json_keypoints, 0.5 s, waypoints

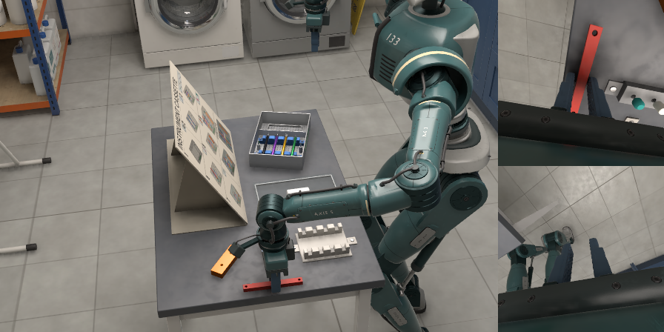R 293 -387 952, -1 0 -100, -14 -99 0, 26. L 422 529 832, 0 1 -100, 15 -99 -1, 21. Base. Camera 385 1587 1968, 6 -79 -60, -100 -3 -5
{"right": {"points": [293.2, -386.7, 1071.5, 295.8, -364.2, 951.4, 289.3, -410.0, 951.6]}, "left": {"points": [422.6, 528.0, 952.4, 425.4, 509.1, 832.2, 419.1, 549.5, 832.6]}, "base": [0.0, 0.0, 0.000]}

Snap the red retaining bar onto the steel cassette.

{"left": {"points": [422.5, 528.0, 962.4, 423.7, 519.4, 842.3, 420.6, 539.2, 842.5]}, "base": [0.1, 0.1, 0.000]}
